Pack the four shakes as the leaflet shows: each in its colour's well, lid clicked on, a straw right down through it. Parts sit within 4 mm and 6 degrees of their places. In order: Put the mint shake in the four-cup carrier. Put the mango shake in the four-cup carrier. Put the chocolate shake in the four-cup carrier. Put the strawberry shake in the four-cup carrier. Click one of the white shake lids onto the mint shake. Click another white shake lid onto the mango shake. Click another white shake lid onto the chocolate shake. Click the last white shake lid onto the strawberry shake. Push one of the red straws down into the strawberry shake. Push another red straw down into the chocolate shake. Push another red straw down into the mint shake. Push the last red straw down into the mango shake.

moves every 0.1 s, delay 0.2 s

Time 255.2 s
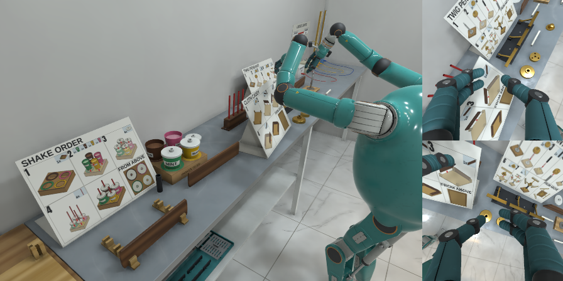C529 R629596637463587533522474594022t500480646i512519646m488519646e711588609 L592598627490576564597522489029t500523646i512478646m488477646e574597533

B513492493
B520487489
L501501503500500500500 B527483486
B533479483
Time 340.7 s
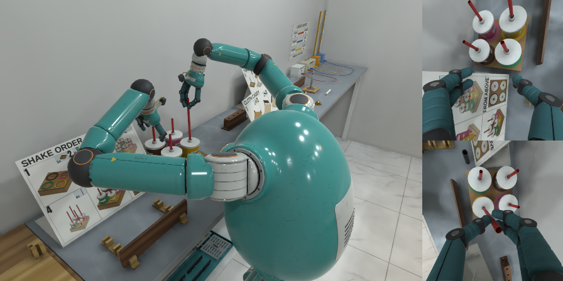C529 R473606525472596500428479567001t500489646i512507646m488509648e552573559 L442618489496586551577535447069t500544645i512458647m488457647e425594392

R500507500
R500505500
hold
hold
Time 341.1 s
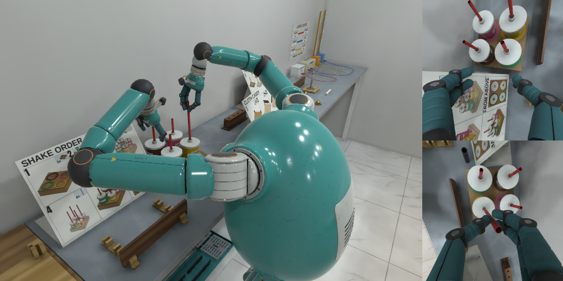C529 R473609525472596500428479567001t500489646i512507646m488509648e553575560 L442618489496586551577535447069t500544645i512458647m488457647e425594392

hold
R500504500
R500509499
R500518499501500500500
R500524498
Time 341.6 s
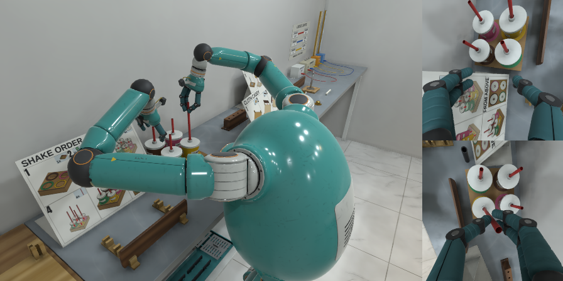C529 R473611525472596500428479567001t500489646i512507646m488509648e553576560 L442618489496586551577535447069t500544645i512458647m488457647e425594392

R500528498501500500500
R500531499
R500530499
R500528500
